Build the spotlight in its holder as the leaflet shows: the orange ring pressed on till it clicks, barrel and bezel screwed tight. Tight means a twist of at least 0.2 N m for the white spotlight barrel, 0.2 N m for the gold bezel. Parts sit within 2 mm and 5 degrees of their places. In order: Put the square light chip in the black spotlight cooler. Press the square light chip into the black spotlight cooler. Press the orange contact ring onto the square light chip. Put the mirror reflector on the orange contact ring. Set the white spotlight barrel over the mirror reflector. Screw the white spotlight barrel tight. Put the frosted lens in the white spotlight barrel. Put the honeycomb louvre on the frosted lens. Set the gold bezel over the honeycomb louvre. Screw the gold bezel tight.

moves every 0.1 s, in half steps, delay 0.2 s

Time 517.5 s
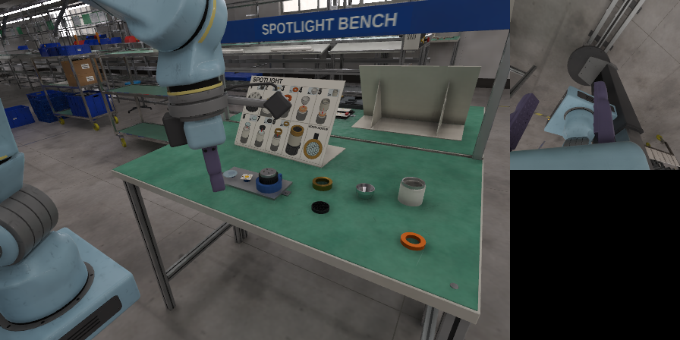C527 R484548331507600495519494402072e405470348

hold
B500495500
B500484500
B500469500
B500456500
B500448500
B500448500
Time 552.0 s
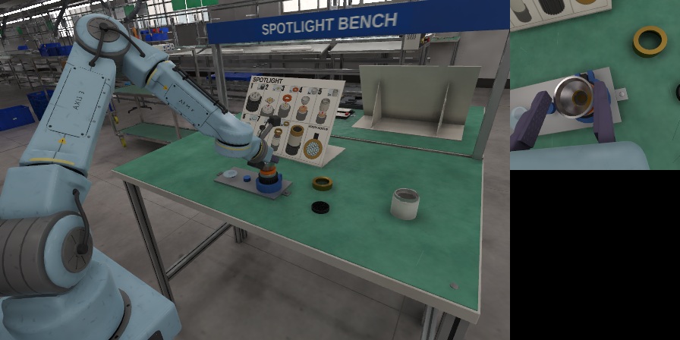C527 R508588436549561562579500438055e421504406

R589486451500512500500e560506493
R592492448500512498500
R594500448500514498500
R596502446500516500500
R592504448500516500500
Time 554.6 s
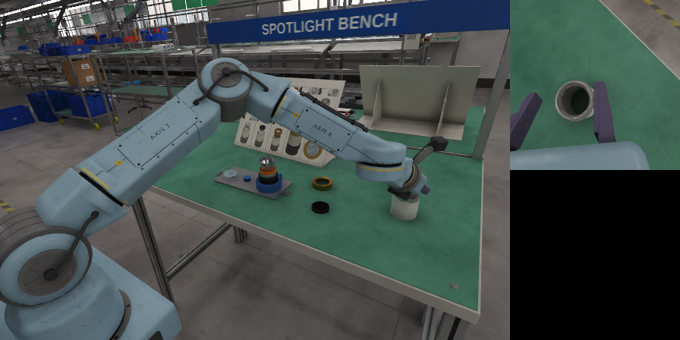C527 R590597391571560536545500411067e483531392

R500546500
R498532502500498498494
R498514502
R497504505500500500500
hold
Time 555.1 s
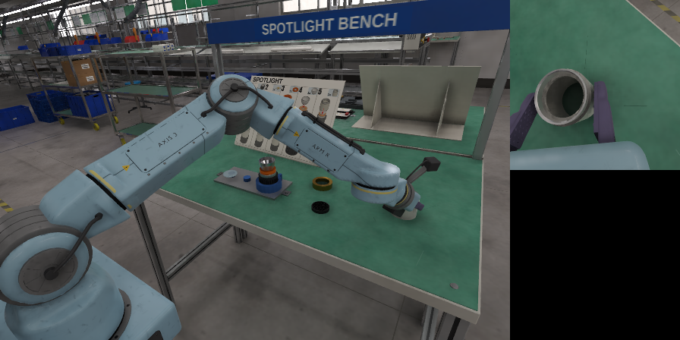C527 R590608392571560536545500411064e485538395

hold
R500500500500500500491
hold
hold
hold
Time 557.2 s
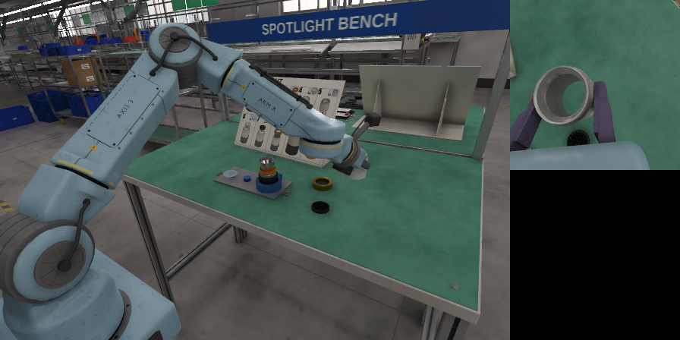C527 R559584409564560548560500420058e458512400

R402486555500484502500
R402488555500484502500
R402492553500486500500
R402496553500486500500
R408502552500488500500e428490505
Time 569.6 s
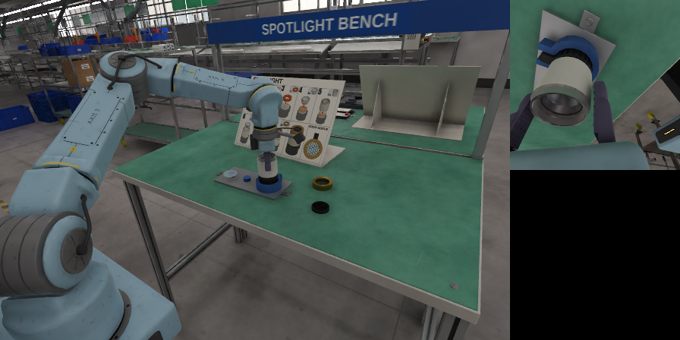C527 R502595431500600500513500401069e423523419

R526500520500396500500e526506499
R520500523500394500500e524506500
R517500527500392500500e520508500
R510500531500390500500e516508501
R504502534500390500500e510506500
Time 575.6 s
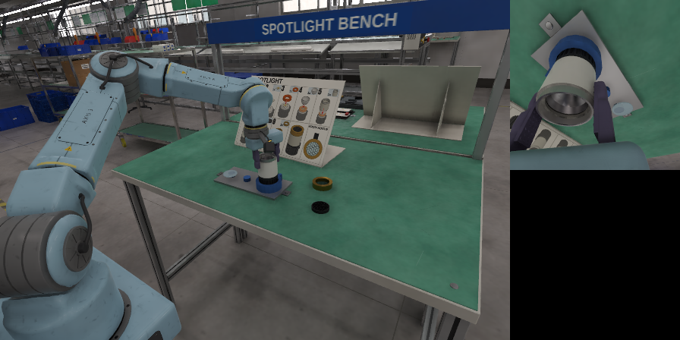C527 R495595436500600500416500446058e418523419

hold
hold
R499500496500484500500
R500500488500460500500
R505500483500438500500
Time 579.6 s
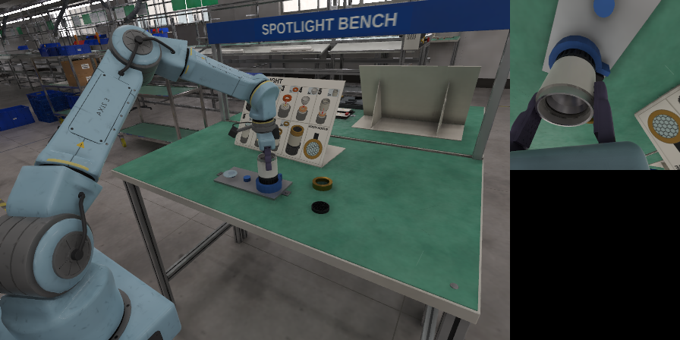C527 R501595447501600500499500600058e434512411

R521500492500592500500
R520500488500596500500
R519500484500598500500
R515500481500596500500
R510500478500596500500
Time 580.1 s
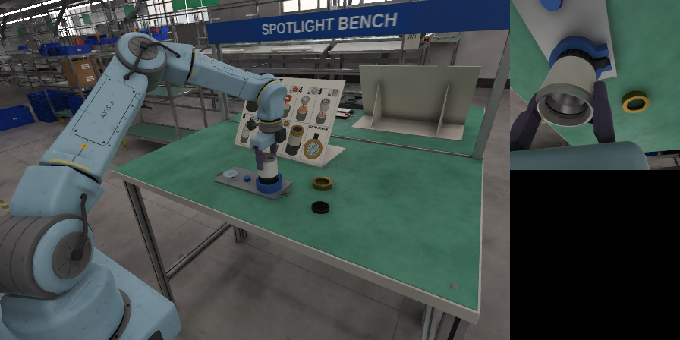C527 R506595444500600500574500567058e436516412

R506500477500596500500
R502500475498596500500e489510508
R498500476500596500500
R494500477500598500500
R490500477500598500500
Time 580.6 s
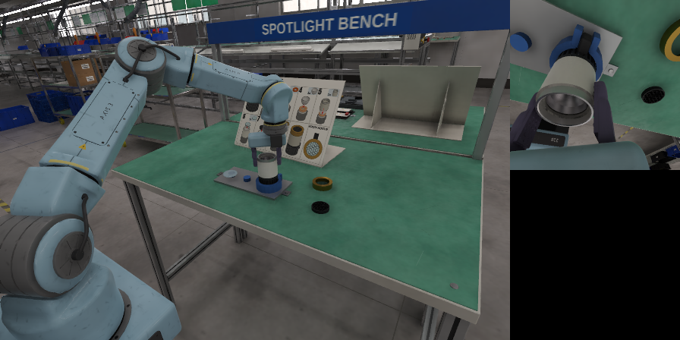C527 R508595438500600500598500481058e435517414

R484500481500598500500
R481500483500598500500
R479500486500596500500
R476502490500596500500
R475500495500596500500e471506509
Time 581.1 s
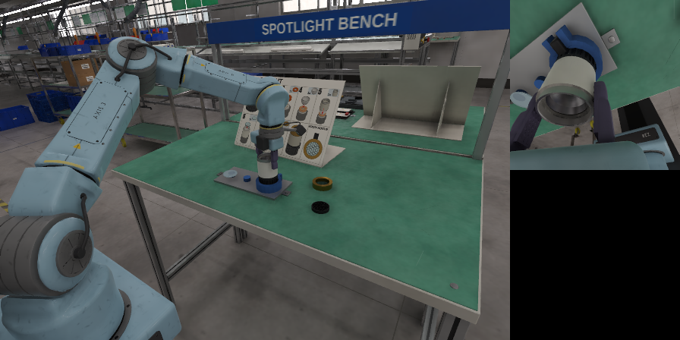C527 R504595433500600500552500414058e431517414

R473502499500596500500
R476500502500592500500
R479502506500580500500
R483500507500566500500
R487500508500554500500
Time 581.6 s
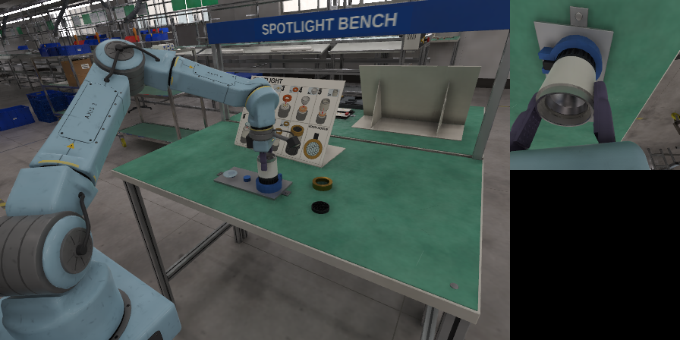C527 R498595433500600500465500406058e424517416

R489500508500546500500
R491500506500536500500
R493500505500528502500
R495500505500522502500
R494500503500518500500
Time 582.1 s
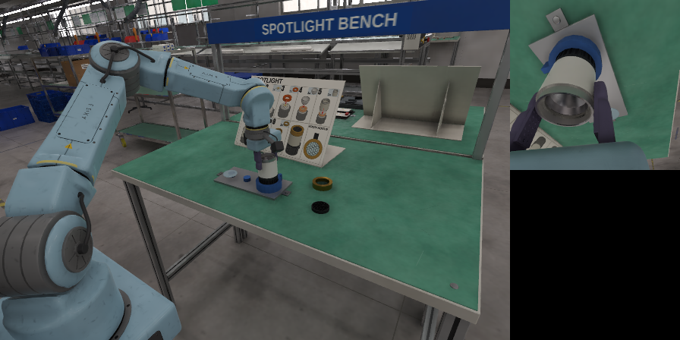C527 R495595435500600500427500432058e420518417

R496500503500518500500
R498500502500514500500
R498500500500510500500
R498500500500510500500
R500500500500510500500
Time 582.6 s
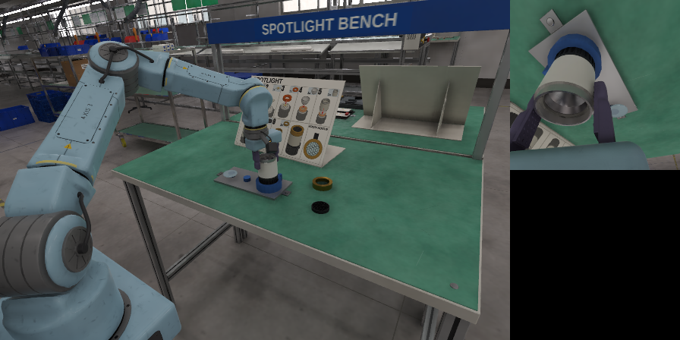C527 R495596435500600501420501439059e420518417

hold
R500500500500508500500
hold
R500500500500506500500
hold
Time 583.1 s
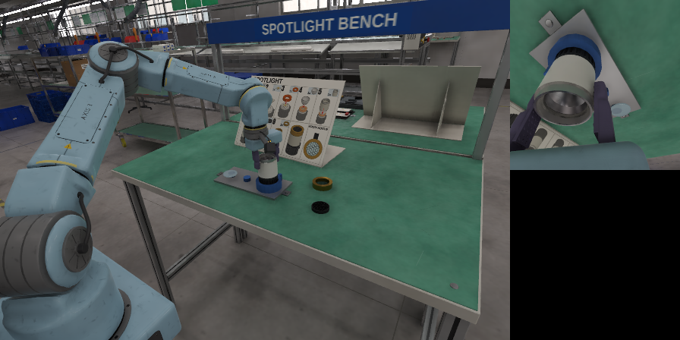C527 R494596436500600501418501443059e419518417

hold
hold
hold
R500500498
R502500498
hold
hold
R502500498500504500511
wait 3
R498500498
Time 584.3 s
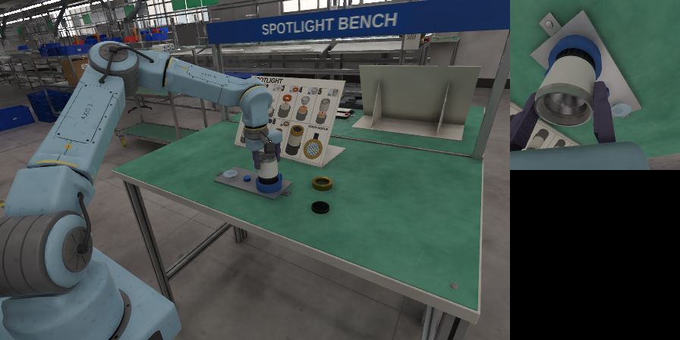C527 R495595435500600501417500444067e420518417

R493498497e492502501
R491496498e490502502
hold
R500500498
hold
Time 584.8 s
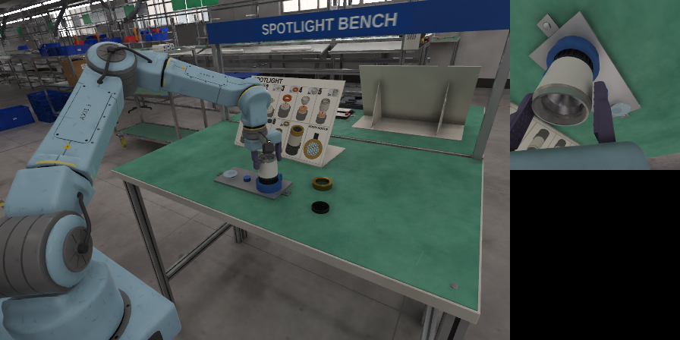C527 R494595435500600501417501445070e418518417

hold
R500482500
R500462500498496500500
R500452500500476500500
R500454502500454500485
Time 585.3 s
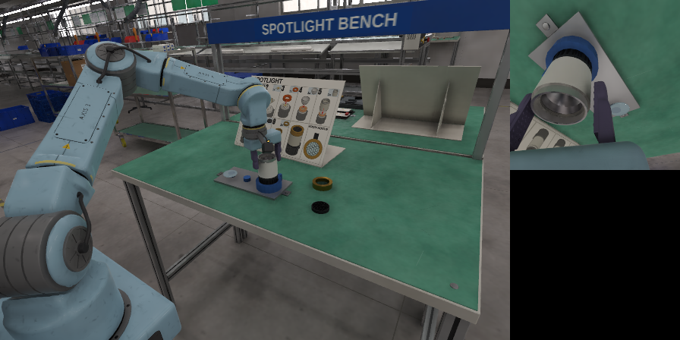C527 R494592435500600500417500445070e418516416

R497464505498436500500
R492478512498422498500
R491490518497418496500e487496496
R489494520499416494500e484498499
R490498522499416492500e482498499
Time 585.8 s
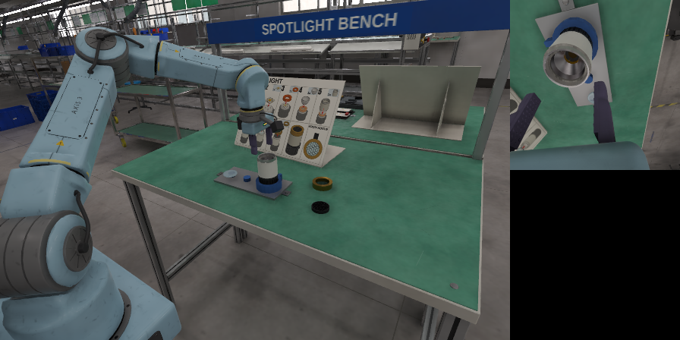C527 R493583436501600500451500413068e417511412

R488502525500416490500
R487506529502418487500
R483506532505418485500
R483510532509422484500
R482512534511426482500
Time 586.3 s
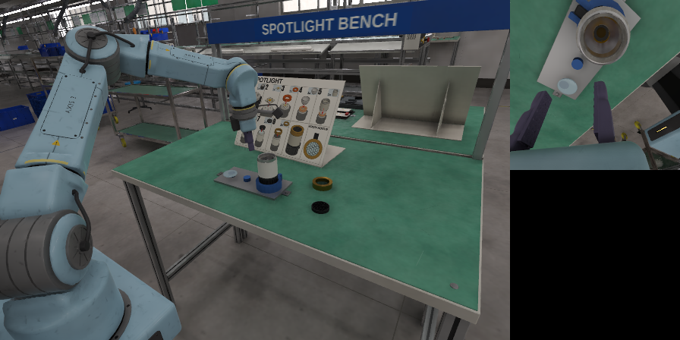C527 R489583443510599504536500407055e411509411

R480514532515436481500
R479516528521446482500
R480518524521450484500
R480520524524458485500
R482522522526468489500
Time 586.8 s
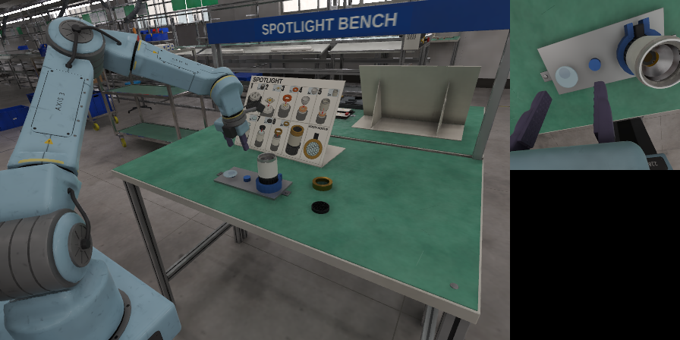C527 R484587452518594528583500444055e407503406

R485522517526474489500
R484520515526474489500
R484522513526478489500
R490524510525486491500e519504505
R491526508523490494500
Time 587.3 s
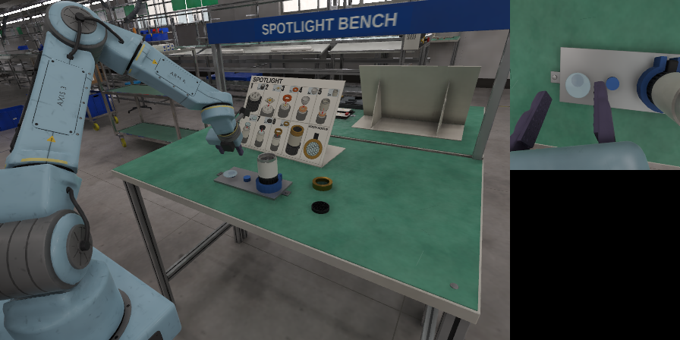C527 R479592457517584552595501468055e412499403

R493524505523492494500
R493524505523494494500
R496522503521496494500
R500516500515500495500
R500508500
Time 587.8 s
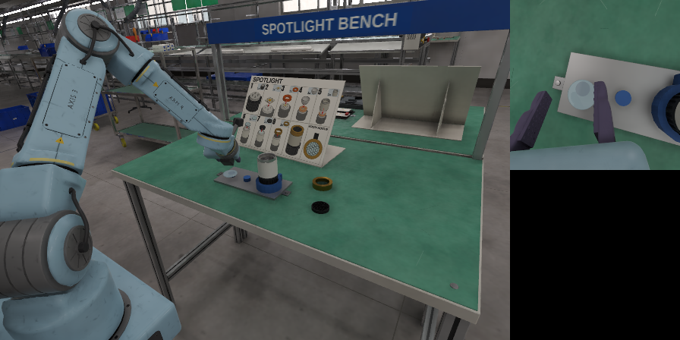C527 R477599459516569570597500477055e415504407

hold
R500502500
hold
hold
hold
R498510500
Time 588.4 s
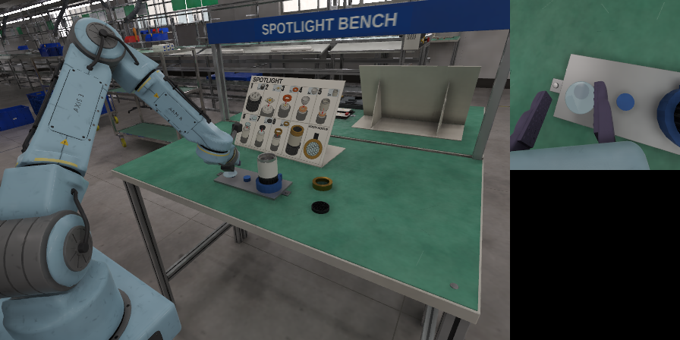C527 R477602458518564575597500477055e416507409

R498520500
R498528502
R498530500
R498526500500498500500
R500518500500498500496
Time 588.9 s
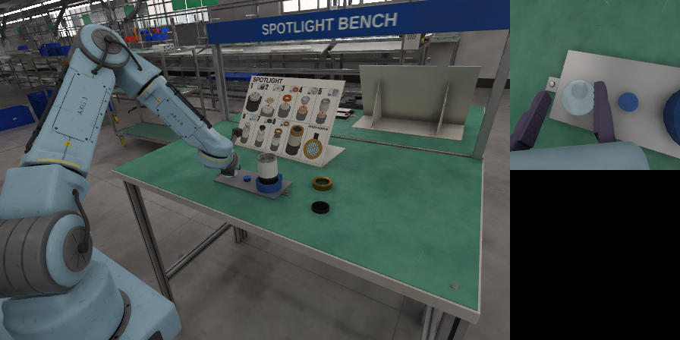C527 R476607459518564575597500477055e416511412

R498510500
R494502501
hold
hold
R500500500500500500493
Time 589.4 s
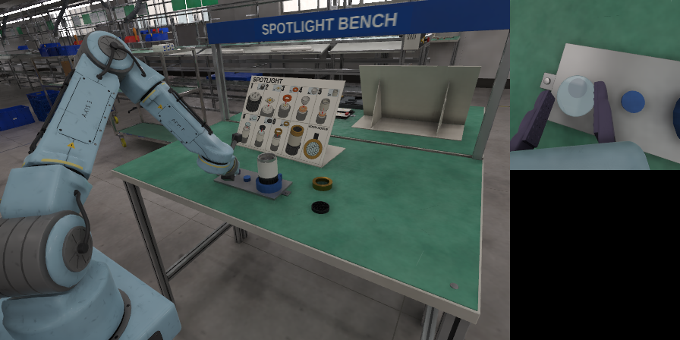C527 R475610459517564575598500478051e417513414

hold
R500500500500500500493
hold
hold
hold
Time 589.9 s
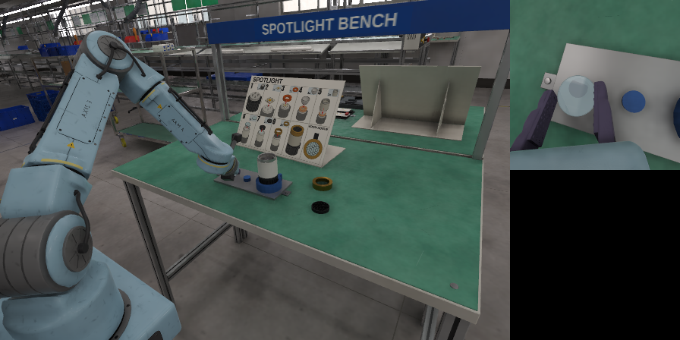C527 R475610459517564575598500478046e416513414

R502478500500502500500
R504454497500506500500
R514430487500514500500
R530416476500520500500
R546414463500524500500
R561420454500528500500
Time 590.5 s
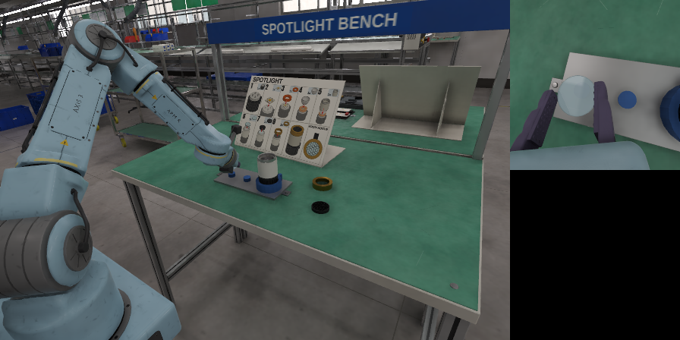C527 R478598457523564574596500471046e414502405

R572434448500530500500
R581450440500530500500
R583476440498528500500
R578500447498522500500
R553518466500516498500
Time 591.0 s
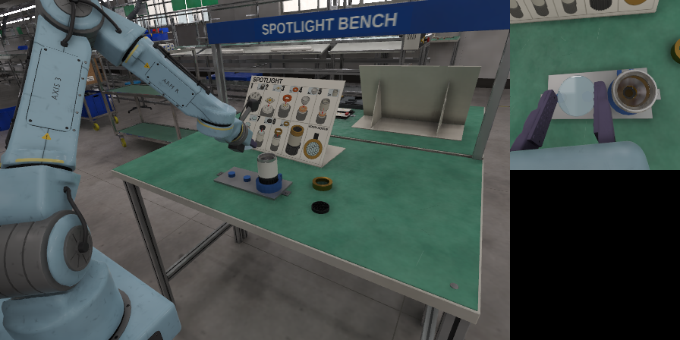C527 R494581445539564566586500449046e417492395

R523526483500510498500
R505520495
R502510498
R500504500
hold
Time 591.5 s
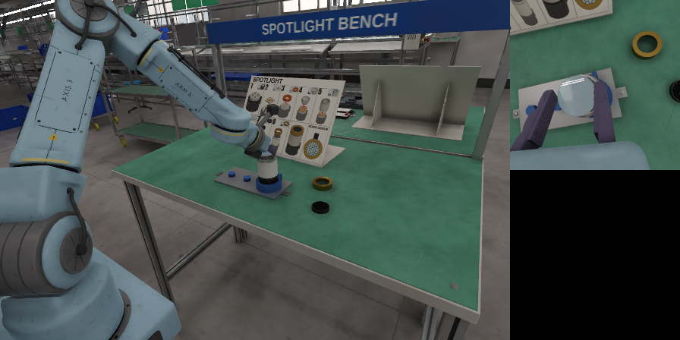C527 R506584437548564560579499438046e423495398

hold
hold
R500500500
R502502502502498502500
R502506502
R500508500
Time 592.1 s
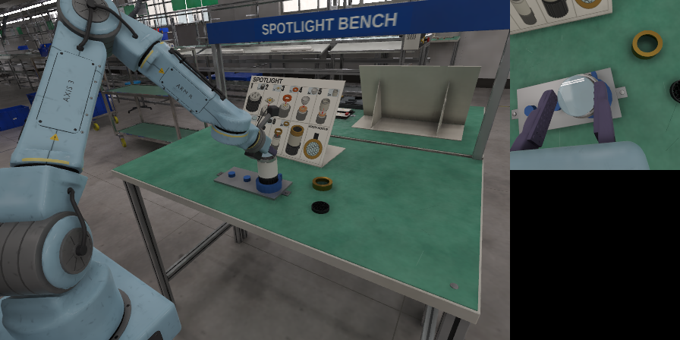C527 R506585437548564560579499439046e423495398

R498508500
R500508500
R502506500
hold
hold
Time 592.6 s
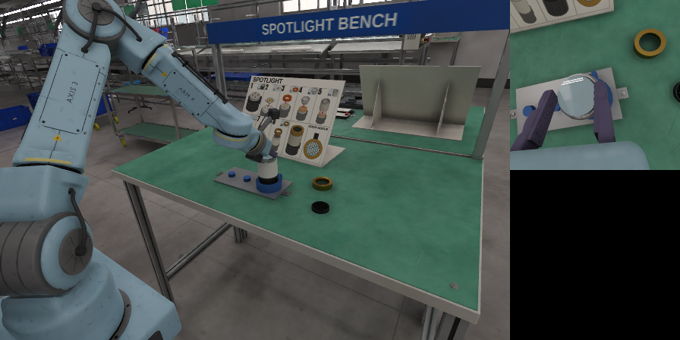C527 R506587437547564561579500439046e424497399

R500502500500500500510
R500502500500500500507
hold
hold
R500500500
R502500498
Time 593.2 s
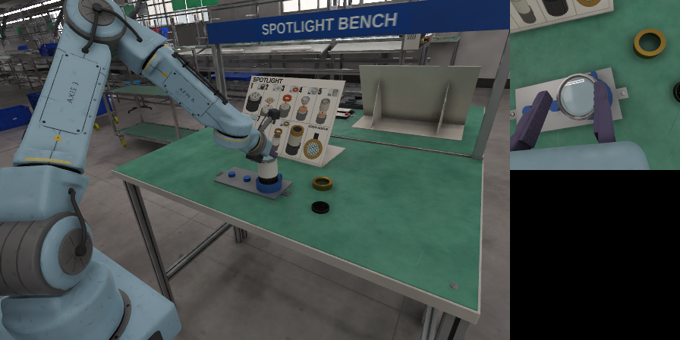C527 R506587437547564561579500439053e424497400

R504498497
hold
R500500500
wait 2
R504484497
R510468490500502500503e496482480
R531468468500504500503
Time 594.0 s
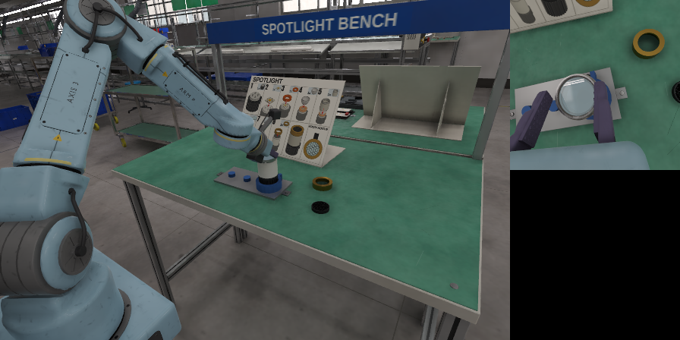C527 R507586437547564561579500439053e425496398

R551482448500508500500
R567500435500510500500
R569512430500512500500
R567526433500514500500
R565536435500514500500
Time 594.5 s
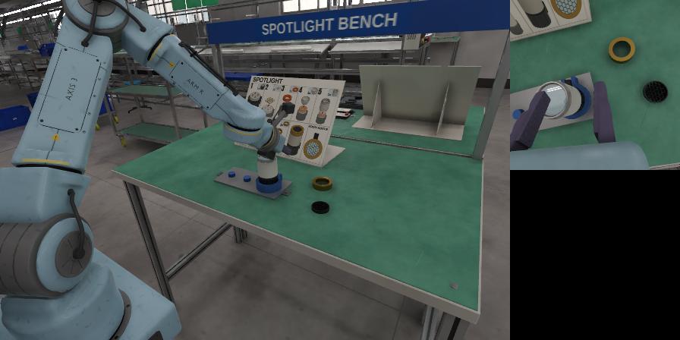C527 R517581426550564559576500435057e431494395

R562550438500514498500
R557558443500514498500
R543566456500512500500
R531568468500510500500
R517554481
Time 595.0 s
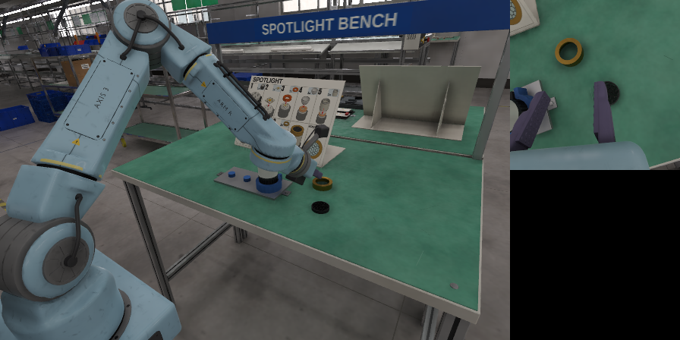C527 R534592409558563551567500426056e448503398

R505536493500502500500
R500518498500502500500
R500508500
hold
hold
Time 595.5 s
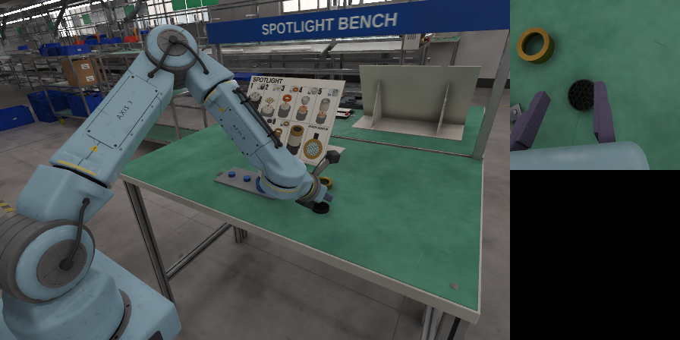C527 R539605404560564548563500422057e457514402

R502510500
R504520501
R504528501
R502532502
R502528500
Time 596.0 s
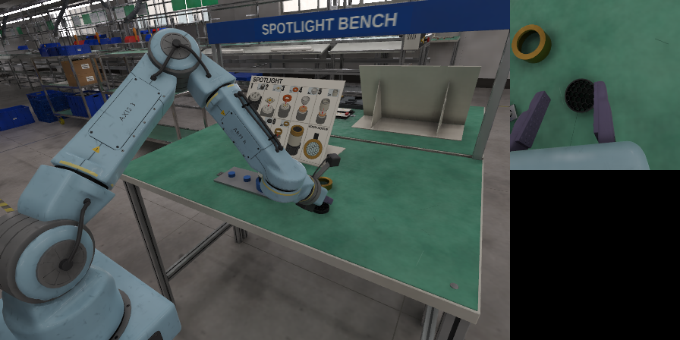C527 R539608404560564548563500422057e458515403

R500518500500500500494
R498510502
R497504505
hold
hold
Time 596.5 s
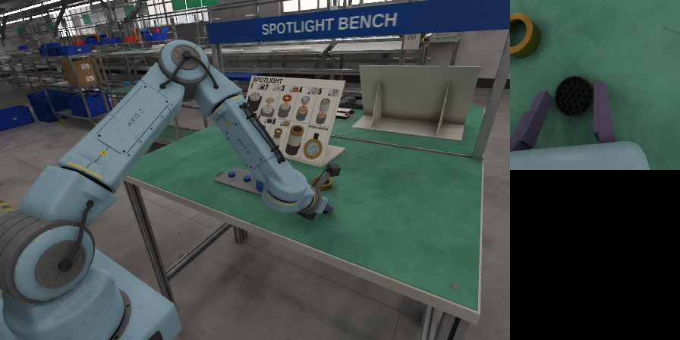C527 R540614405560564548563500422050e460521405

R500500500500500500492
hold
R500500500500500500492
hold
hold
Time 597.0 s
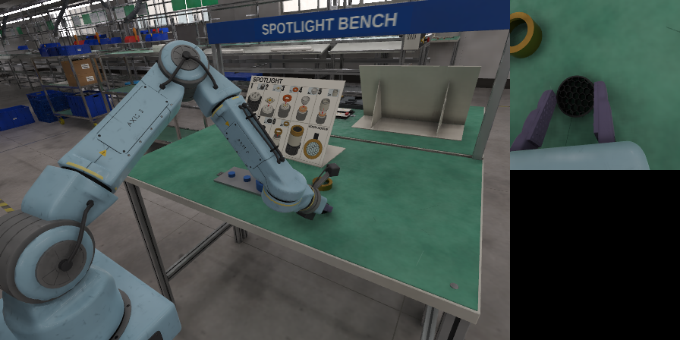C527 R539614405560564548563500422047e460520405

R500500500500500500504
hold
hold
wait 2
R498480500
R494456503
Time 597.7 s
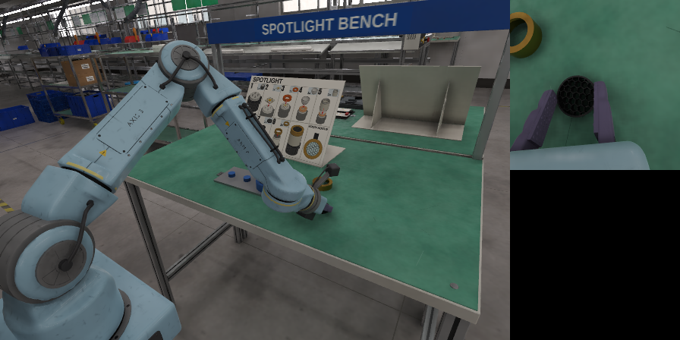C527 R539614405560564548563500422046e460520405

R484434513e457450490
R474422525
R458420538
R449424546
R443434553
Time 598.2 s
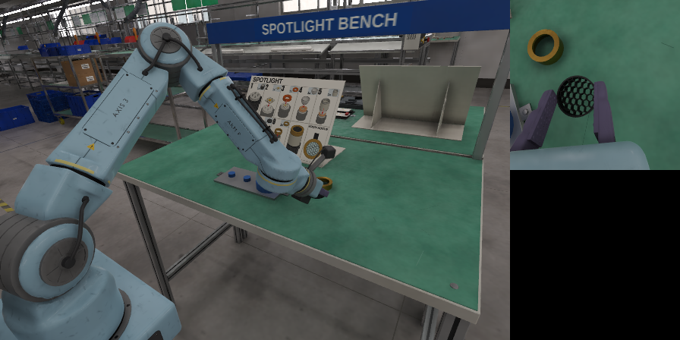C527 R536601408560564548563500422046e451510403

R438442558
R432452563
R431462566
R431480566500498500500
R436496561
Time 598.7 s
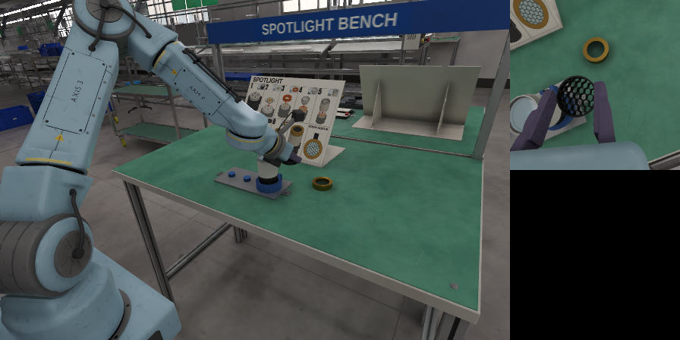C527 R518582425560564548563500422046e424494397

R459514540
R481524518
R495518505
R496508503
hold
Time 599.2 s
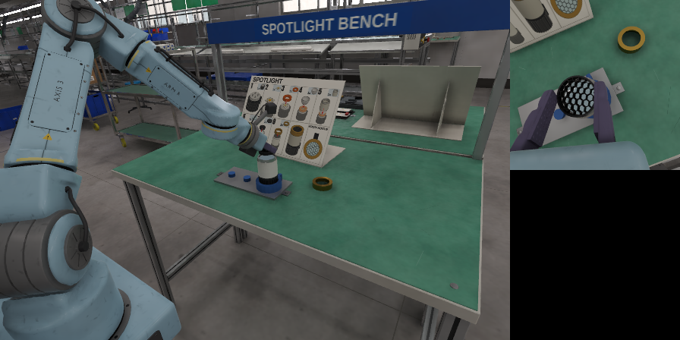C527 R506584435560564549563500422046e415497400

hold
hold
R502502500
R502504502
R500506502
R500508500
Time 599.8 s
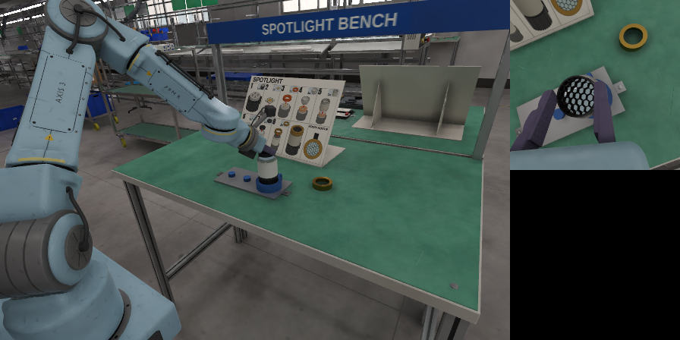C527 R505584436560564549563500423046e415497401

R500510500
R500510500
R500508500
hold
hold
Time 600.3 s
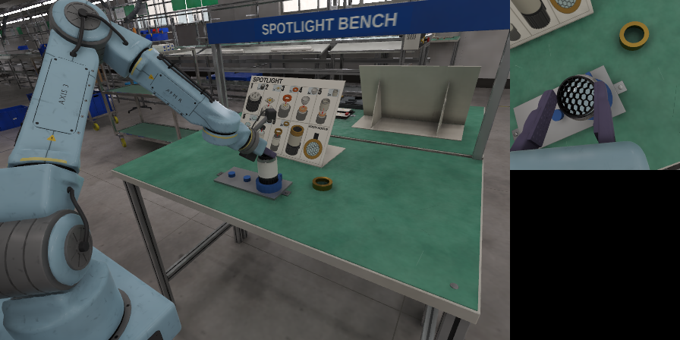C527 R506586436560564549563500423046e415499403

R500502500498502500510
R500502500498502500507
hold
hold
hold
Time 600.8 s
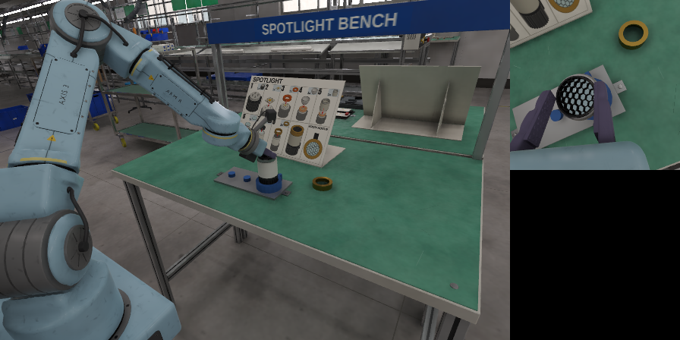C527 R506587436560564548563500422053e415499403

R502500500
R504498497
hold
hold
hold
R506482499
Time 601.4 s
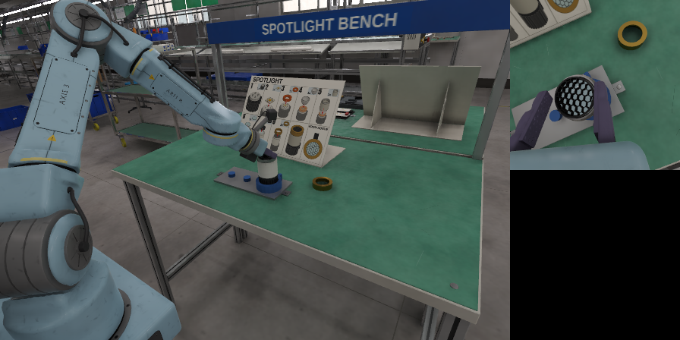C527 R506586435560564548563499422053e415499402

R518466499502498500515
R550474495
R584494495
R600514492500498498500
R602528491
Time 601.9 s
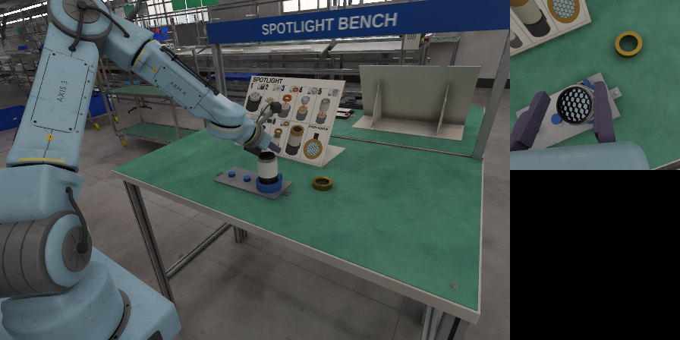C527 R511582435560563549563500423061e420496399

R598542492502498498500
R594550491
R580560493
R564566496502498498500
R540556497
